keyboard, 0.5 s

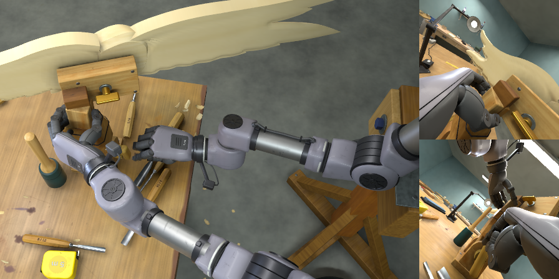R -126 1026 479, -78 62 12, -63 -78 -7, 0, tips 21 44 80, 20 47 124, 5 44 75, -11 40 66, -27 38 60. L -230 858 495, 1 26 97, 100 3 -2, 44, tips 15 -17 124, 23 -77 125, 5 -75 125, -13 -77 121, -33 -71 109. Base. Camera 2035, 4 89 46, 100 -4 0

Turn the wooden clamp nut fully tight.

R> a4 f1 w1 L> x16
